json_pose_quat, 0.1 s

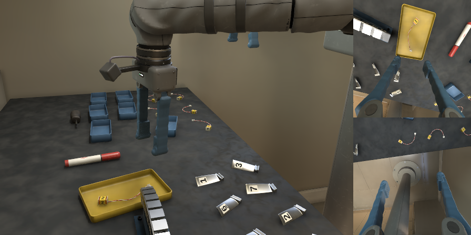R 400 -115 268, 0 0 -100, 13 -99 0, 124. L 715 247 120, 5 -5 -100, 38 -92 6, 60. Camera 755 840 395, -15 -92 -36, -99 15 0
{"right": {"position": [0.400, -0.115, 0.268], "rotation": [0.001, -0.998, -0.063, 0.000], "gripper": 0.124}, "left": {"position": [0.715, 0.247, 0.120], "rotation": [0.029, 0.980, 0.194, 0.017], "gripper": 0.060}}

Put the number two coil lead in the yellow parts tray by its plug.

{"done": true}
